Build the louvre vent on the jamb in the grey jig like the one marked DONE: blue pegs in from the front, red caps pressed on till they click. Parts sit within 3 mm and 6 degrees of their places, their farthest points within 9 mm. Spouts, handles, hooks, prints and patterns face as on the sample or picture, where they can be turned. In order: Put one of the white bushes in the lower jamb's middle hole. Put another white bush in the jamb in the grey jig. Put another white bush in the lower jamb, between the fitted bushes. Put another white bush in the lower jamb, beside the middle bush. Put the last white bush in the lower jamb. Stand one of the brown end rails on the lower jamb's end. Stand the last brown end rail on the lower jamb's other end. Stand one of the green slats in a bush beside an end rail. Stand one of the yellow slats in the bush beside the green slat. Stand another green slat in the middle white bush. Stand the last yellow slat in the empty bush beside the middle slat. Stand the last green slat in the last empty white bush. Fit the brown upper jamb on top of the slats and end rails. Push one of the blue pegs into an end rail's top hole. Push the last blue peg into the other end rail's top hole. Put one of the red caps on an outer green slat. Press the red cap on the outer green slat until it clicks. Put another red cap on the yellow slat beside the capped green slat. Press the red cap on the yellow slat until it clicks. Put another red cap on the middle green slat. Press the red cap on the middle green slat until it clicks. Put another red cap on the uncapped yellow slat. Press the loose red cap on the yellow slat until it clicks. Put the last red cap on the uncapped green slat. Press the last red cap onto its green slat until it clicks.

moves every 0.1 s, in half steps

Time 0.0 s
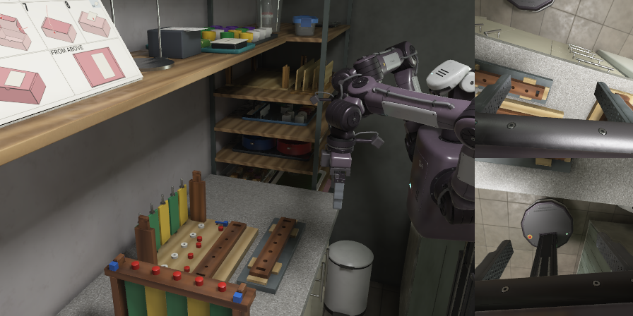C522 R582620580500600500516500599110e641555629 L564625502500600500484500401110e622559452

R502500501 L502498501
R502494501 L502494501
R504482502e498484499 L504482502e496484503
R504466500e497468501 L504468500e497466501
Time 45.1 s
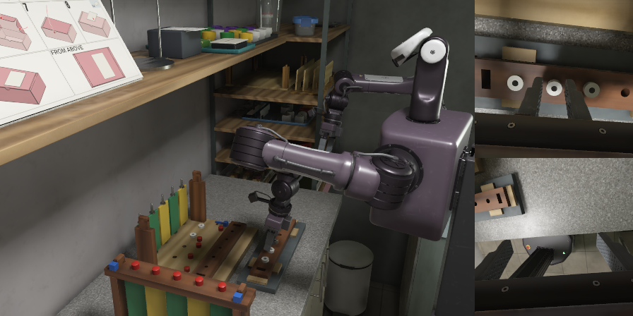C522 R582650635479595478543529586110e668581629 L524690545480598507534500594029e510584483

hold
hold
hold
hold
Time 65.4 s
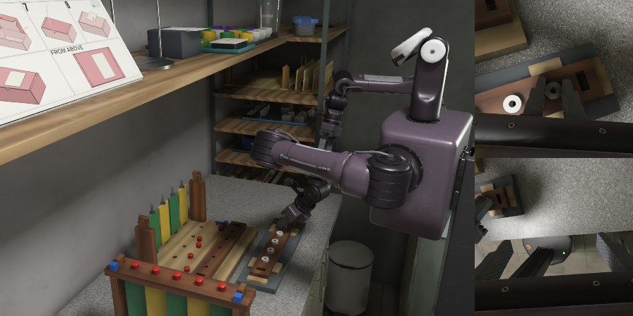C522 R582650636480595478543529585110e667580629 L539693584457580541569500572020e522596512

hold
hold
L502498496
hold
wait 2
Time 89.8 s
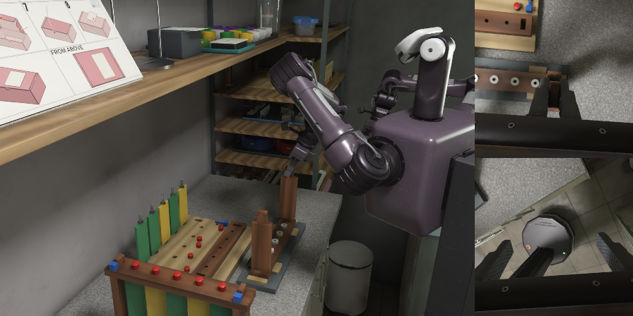C522 R625650643474595486568529568110e705580611 L543649593460590515535500594012e535551528

hold
L499516497
L500524496
L500530496
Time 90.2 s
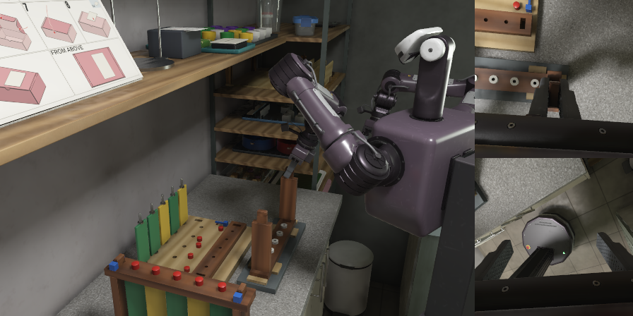C522 R625650644474595486568529568110e705580611 L543650594460590515535500594012e535552529

L498538495
L497540496
L497536496
L497524496
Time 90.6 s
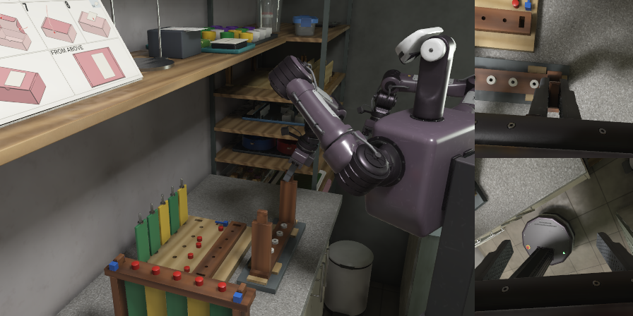C522 R625650644474595486568529568110e704580611 L543654594460590515535500594012e534554531

L500512496
L500504496
L500498496499502497516
L500496496
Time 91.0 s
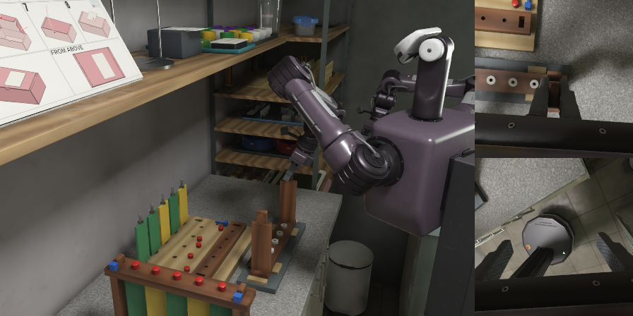C522 R625650644474595486568529568110e705580611 L542654594460591515535500594012e534553530

hold
L503496495500500500500
hold
hold
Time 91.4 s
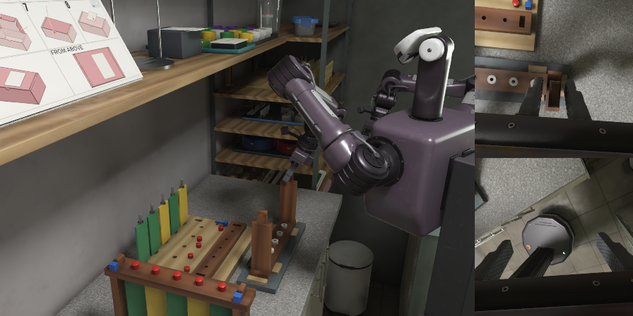C522 R625650644474595486568529568110e705581611 L543653593460591515535500594028e534553530

hold
hold
L484496501500502500500
L465490507e494496490
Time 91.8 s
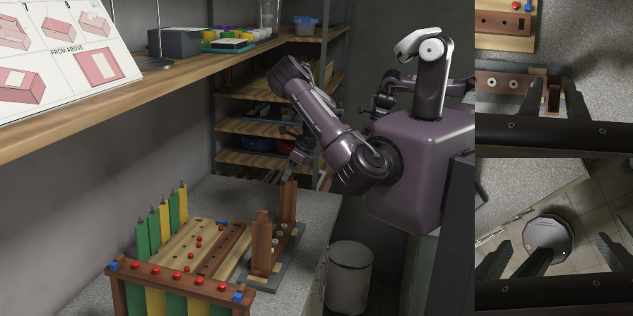C522 R625650644474595486568529568110e705581611 L540653594460591515536500593028e534553529

L439484510501504498500e483494480
L416482508499508497496
L401488494499510497500
L398496477501510498500
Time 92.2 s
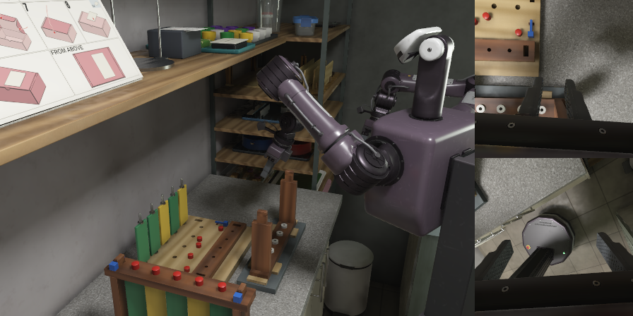C522 R625650644474595486568529568110e705580611 L521650595463591517541500591024e527552522

L400498469501512498500e441520442
L401498465498512499500e435536441
L400500464498512499500e440542441
L400500467499512497500e447544440
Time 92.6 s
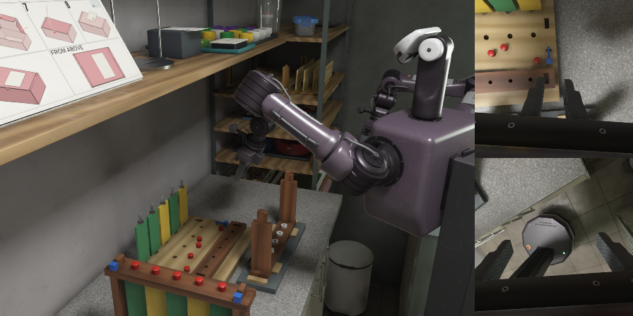C522 R625650644474595486568529568110e705581611 L499650588466592519550500587024e513558507

L400502467499512497500e454546444
L400500467500512500500e464542451
L400500467500512500500e470540456
L400500467498512499500e477536464
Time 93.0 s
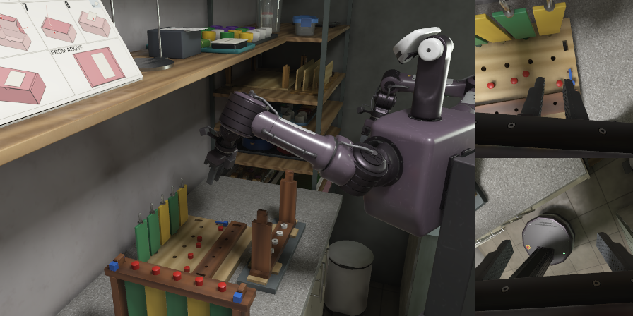C522 R625650644474595486568529568110e705581611 L476650581469593522557500582024e504568495

L400500469498512499500e486528480
L401500476498512499500e488530492
L402502492500510500500
L407504508501508498500
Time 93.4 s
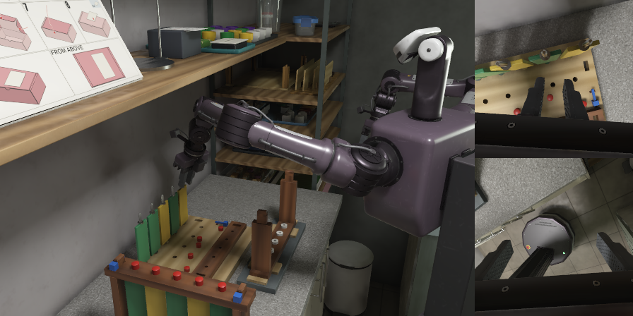C522 R625650643474596486568528568110e705581611 L454651578473593523564500577024e502574492

L432502516500506500500
L460500514499504502500e502522541
L484498505
hold
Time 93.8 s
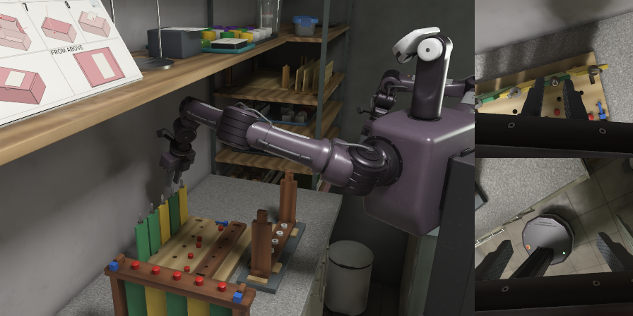C522 R625650644474595486568529568110e705581611 L445652580473594523566500575024e502577499

hold
hold
hold
hold
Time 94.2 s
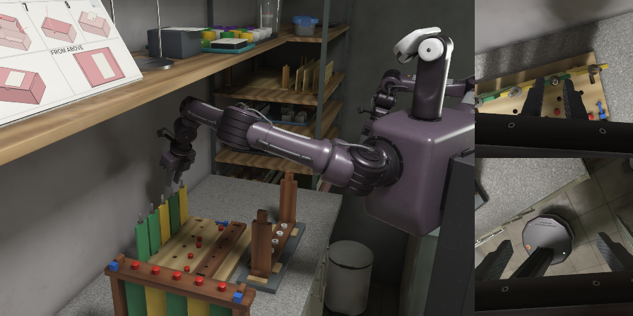C522 R625650644474595486568529568110e705581611 L446652580473593523566500575024e502577499

L503500499
L504500500
hold
hold
hold
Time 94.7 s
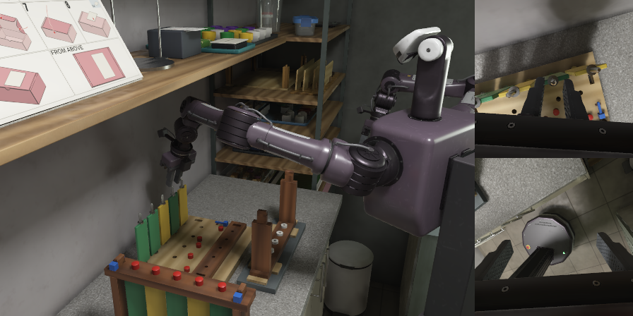C522 R625650644474595486568529568110e705581611 L446652581473593523566500575024e502577499

L497506501
L494514504501502498500
L494524504
L495530502
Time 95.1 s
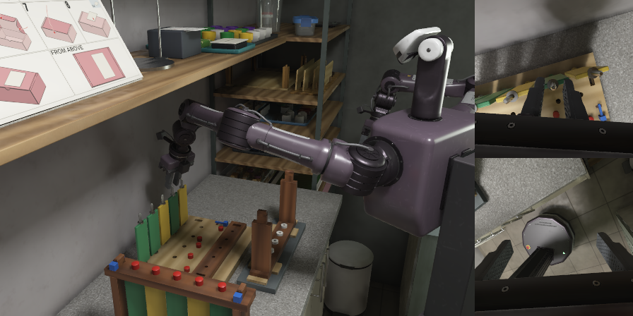C522 R625650644474595486568529568110e705581611 L445655582474594524567500575024e502579501

L497528501
L499520497
L502508496
hold
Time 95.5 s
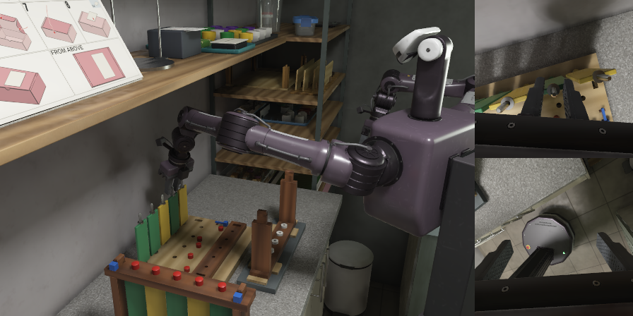C522 R625650644474596486568529568110e705581611 L444660582474594524567500575024e502581502

hold
L502498496500500500476
hold
hold
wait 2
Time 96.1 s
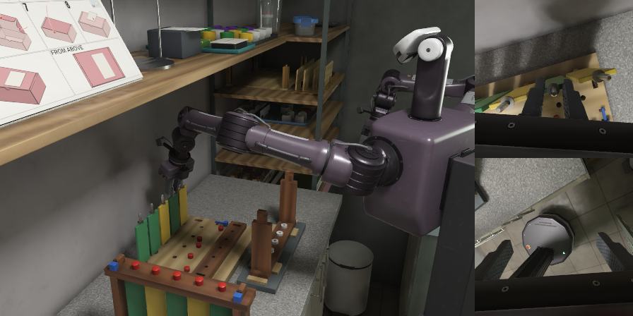C522 R625650644474595486568529568110e705581611 L444660582474594524567500575016e502581502

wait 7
L502498496
hold
hold
L502480496
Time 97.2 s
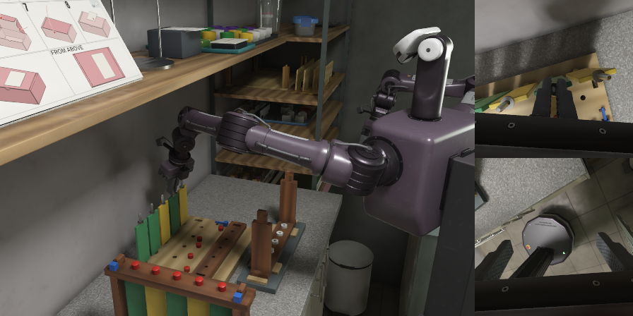C522 R625650644474595486568529568110e705581611 L444659582474594524567500575007e502581502

L504460495
L512440495
L523430489
L554446480
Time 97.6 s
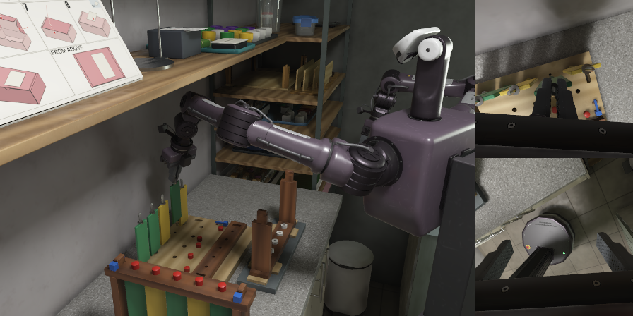C522 R625650644474595486568529568110e705581611 L448646581474593524566500575007e502576499

L584472474500498500500
L599490484500490500500
L605496500500478500500
L607498513498470499500e511482528
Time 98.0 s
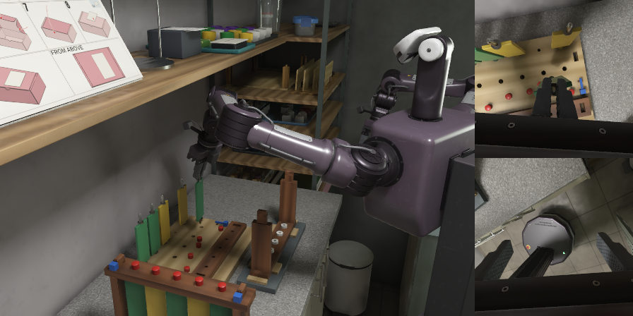C522 R625650643474596486568528568110e705581611 L470644579471593521557500582007e502573491

L608498520498466499500e522462546
L607498519500464500500e533448556
L605498514500464500500e541448562
L606498512501462498500e547454568
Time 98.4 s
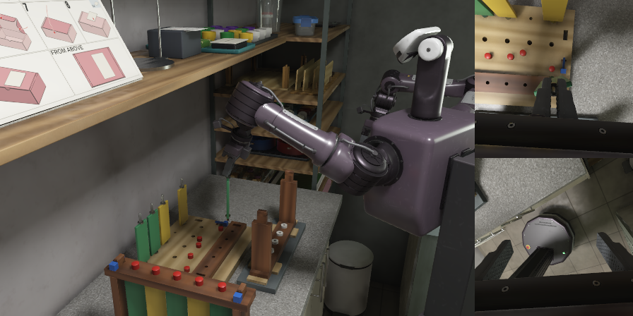C522 R625650644474595486568529568110e705581611 L494644584466593512533500594007e508563502

L608498511501464498500e559452571
L607498510500468500500e562456568
L606498506500472500500e561464561
L606500497501484498500e558464544
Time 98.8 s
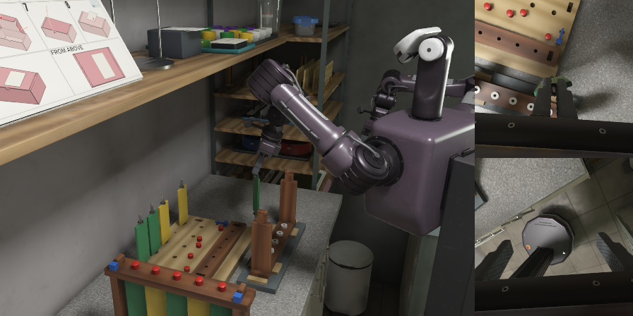C522 R625650644474595486568529568110e705581611 L518644586464593504511500599007e521553515

L606500488e552468530
L596500482e540482524
L579500479e537486520
L552506485e530488517
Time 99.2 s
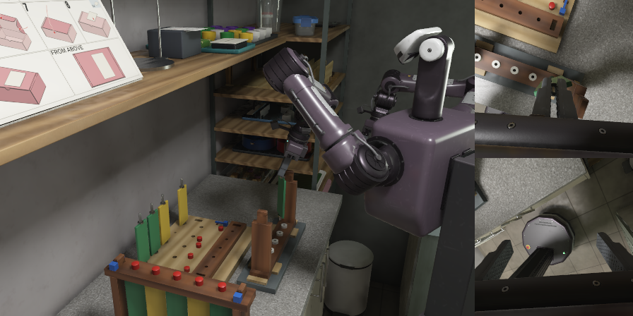C522 R625650644474595486568529568110e705581611 L536645583464593504511499599007e531547520

L528512494e522494515
L511512496
L502506496
hold
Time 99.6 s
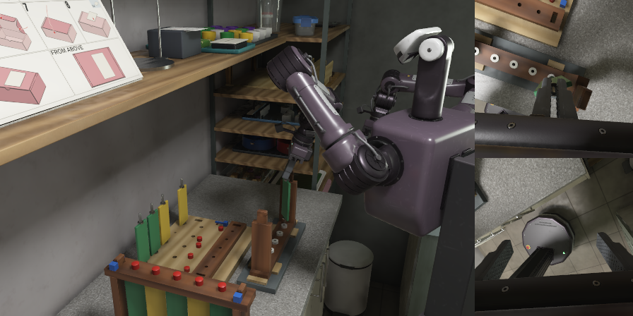C522 R625650644474595486568529568110e705580611 L540647583465594504511500599007e533546521

hold
hold
hold
L499500497
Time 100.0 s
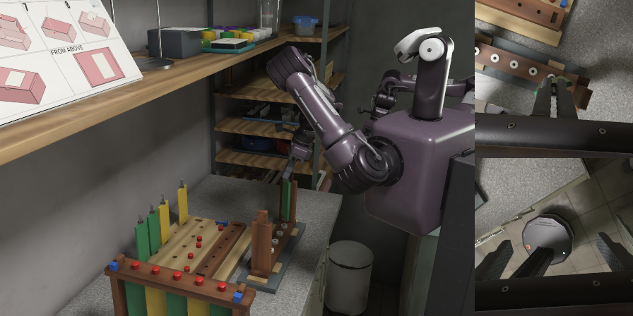C522 R625650644474595486568529568110e705581611 L540647583465594504511499599007e533546521

hold
L497504496
L497510496
L497514496
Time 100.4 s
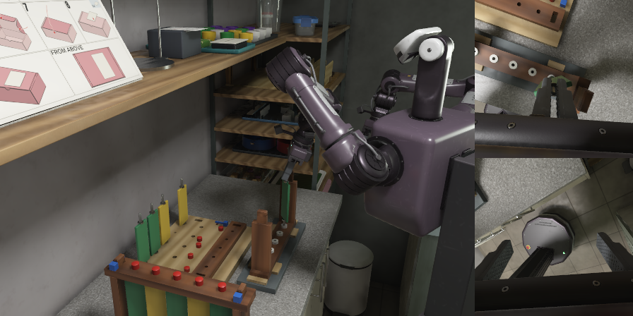C522 R625650644474595486568529568110e705580611 L539648583465594504511499599007e533547522

L498514495
L500510496
L500506496500500500500
hold
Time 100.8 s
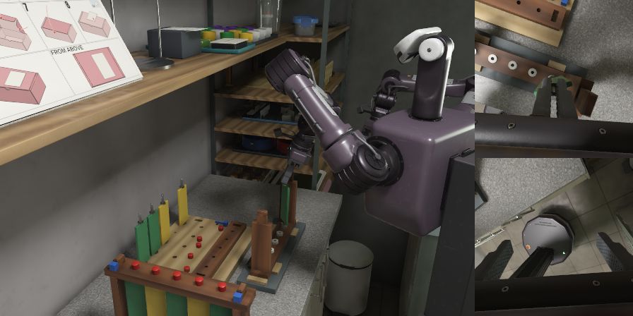C522 R625650644474595486568529568110e705580611 L539651583465594504511500599007e532548523

L499498497
hold
L499502497
L500512496
L502520496
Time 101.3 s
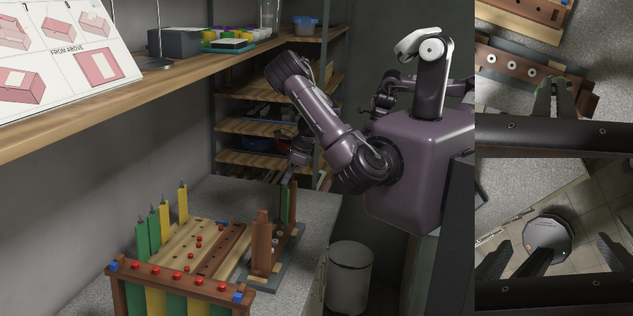C522 R625650644474595486568529568110e705580611 L539653583465594504511500599007e532549524

L501522498
L499516497
L500512496
L497508496
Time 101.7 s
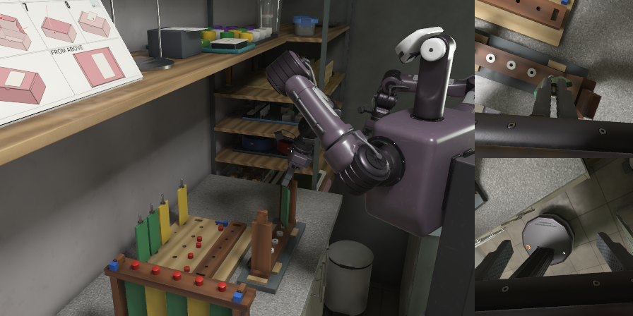C522 R625650643474595486568529568110e705580611 L539653583464593504510500599007e532550525

L497504496
L499502497500500500515
L500500496500500500500
hold
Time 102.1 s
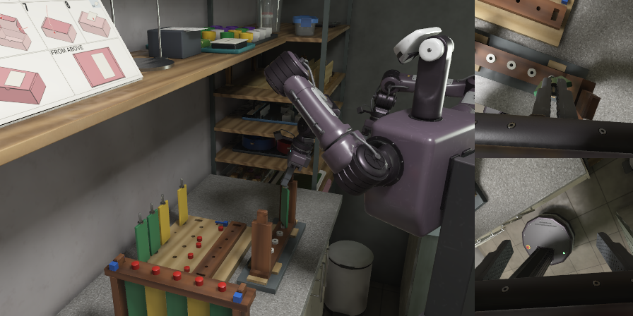C522 R625650644474595486568529568110e705580611 L539653583465594504510500599012e532550524

hold
hold
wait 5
L499500497
L497500496
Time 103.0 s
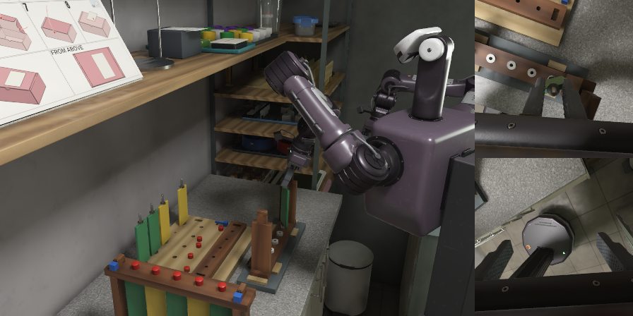C522 R625650644474595486568529568110e705580611 L539653583465594504511500599022e532550524

hold
hold
hold
L486492502500502500500
L469484509500506500500
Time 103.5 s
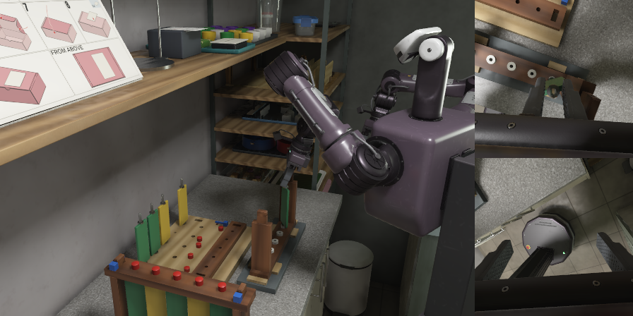C522 R625650644474595486568529568110e705580611 L538653583465593504511500599022e531550524

L441476516500510500500e492492480
L417474519501514498503e484492474
L404482515501518498500e463510471
L396494507500520500500e442536469
